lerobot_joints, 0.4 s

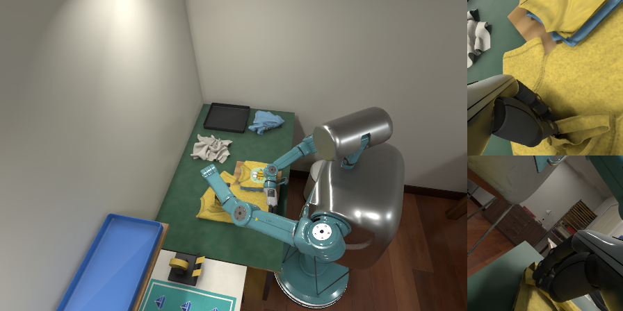R joints 35 27 -66 97 104 -51 -79, 282 54 24, -18 52 -84, -28 79 55, 0, tips 15 48 121, 23 53 124, 4 55 124. L joints 71 -1 -64 38 60 -76 -40, 570 66 26, -13 45 -89, -26 85 46, 0, tips 17 -44 123, 22 -56 126, 4 -46 122. Torso joints 298. Base. Camera 164 594 1195, 30 -54 -78, -90 -43 -5
{"right_j1.pos": 35.2, "right_j2.pos": 27.0, "right_j3.pos": -65.6, "right_j4.pos": 97.4, "right_j5.pos": 103.8, "right_j6.pos": -50.8, "right_j7.pos": -78.7, "right_grip.pos": 0, "right_thumb_x.pos": 14.6, "right_thumb_y.pos": 48.1, "right_thumb_z.pos": 120.9, "right_index_x.pos": 22.9, "right_index_y.pos": 53.0, "right_index_z.pos": 124.0, "right_middle_x.pos": 4.1, "right_middle_y.pos": 55.3, "right_middle_z.pos": 124.3, "left_j1.pos": 71.3, "left_j2.pos": -1.1, "left_j3.pos": -64.3, "left_j4.pos": 37.7, "left_j5.pos": 59.7, "left_j6.pos": -76.3, "left_j7.pos": -39.6, "left_grip.pos": 0, "left_thumb_x.pos": 17.4, "left_thumb_y.pos": -43.5, "left_thumb_z.pos": 123.1, "left_index_x.pos": 22.4, "left_index_y.pos": -55.5, "left_index_z.pos": 126.1, "left_middle_x.pos": 4.2, "left_middle_y.pos": -45.8, "left_middle_z.pos": 121.7, "t1.pos": 297.7, "forward.pos": 0.0, "left.pos": 0.0, "turn_left.pos": 0.0}

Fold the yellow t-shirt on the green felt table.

{"right_j1.pos": 35.2, "right_j2.pos": 27.3, "right_j3.pos": -65.3, "right_j4.pos": 97.5, "right_j5.pos": 104.1, "right_j6.pos": -51.1, "right_j7.pos": -78.8, "right_grip.pos": 0, "right_thumb_x.pos": 15.2, "right_thumb_y.pos": 36.1, "right_thumb_z.pos": 123.0, "right_index_x.pos": 20.7, "right_index_y.pos": 59.3, "right_index_z.pos": 124.1, "right_middle_x.pos": 4.2, "right_middle_y.pos": 61.3, "right_middle_z.pos": 124.3, "left_j1.pos": 71.6, "left_j2.pos": -1.5, "left_j3.pos": -64.2, "left_j4.pos": 37.3, "left_j5.pos": 59.7, "left_j6.pos": -76.5, "left_j7.pos": -39.6, "left_grip.pos": 0, "left_thumb_x.pos": 15.2, "left_thumb_y.pos": -38.5, "left_thumb_z.pos": 123.1, "left_index_x.pos": 21.1, "left_index_y.pos": -56.6, "left_index_z.pos": 124.2, "left_middle_x.pos": 4.1, "left_middle_y.pos": -58.7, "left_middle_z.pos": 124.6, "t1.pos": 297.7, "forward.pos": 0.0, "left.pos": 0.0, "turn_left.pos": 0.0}
